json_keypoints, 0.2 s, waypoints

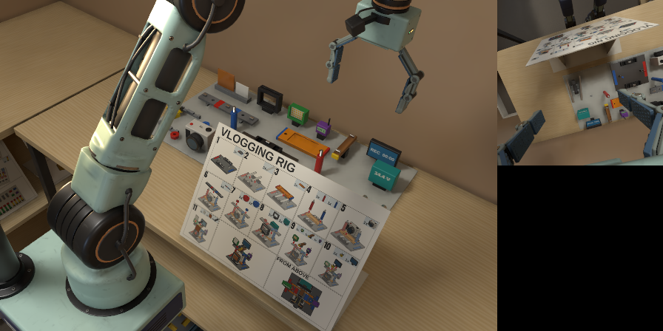R 553 -171 404, -1 0 -100, 2 100 0, 138. Base. Camera -199 -425 912, 60 41 -69, 61 -79 5
{"arm": {"points": [554.0, -171.0, 523.5, 551.5, -249.6, 403.3, 554.1, -91.7, 403.7]}, "base": [0.0, 0.0, 0.000]}

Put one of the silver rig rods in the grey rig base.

{"arm": {"points": [589.9, -199.4, 493.4, 588.2, -278.7, 373.6, 591.5, -120.8, 373.2]}, "base": [-0.1, 0.1, 0.000]}
